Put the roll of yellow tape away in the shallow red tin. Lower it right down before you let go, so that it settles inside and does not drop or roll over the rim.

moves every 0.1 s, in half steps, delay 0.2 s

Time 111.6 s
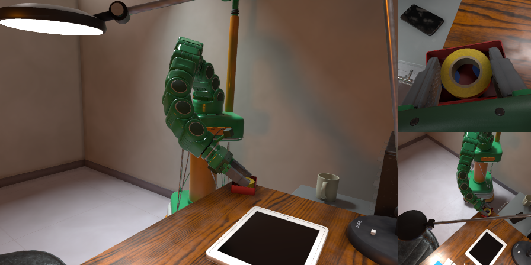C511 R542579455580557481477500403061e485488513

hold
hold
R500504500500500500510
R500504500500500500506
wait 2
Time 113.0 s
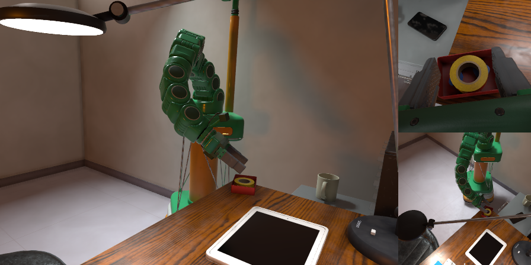C511 R536564456580557481477500403067e485478516

R481472505
hold
hold
hold
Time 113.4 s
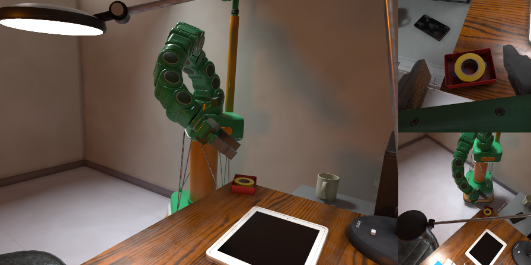C511 R531555457580557481477499403094e482469519

hold
hold
hold
hold
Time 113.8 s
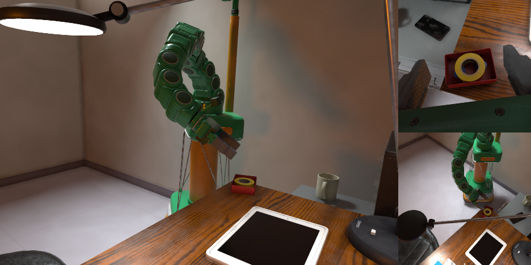C511 R531556457580557481477500403094e481469519

hold
hold
hold
hold
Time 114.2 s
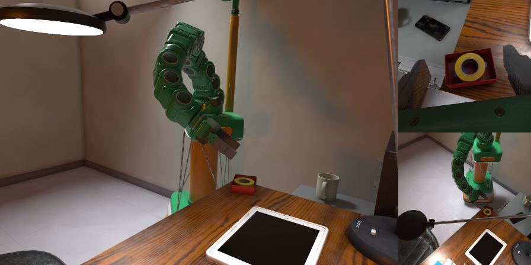C511 R531556457580557481477500403094e481469519

done
